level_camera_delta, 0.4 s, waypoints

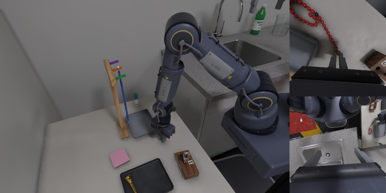R 474 179 734, 0 100 0, -97 0 -24, 110. L 44 698 502, 0 100 0, 71 0 -70, 8. Camera 717, -4 64 77, 100 7 0

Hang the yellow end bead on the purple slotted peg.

R500500500500500500500 L491339525496508511497
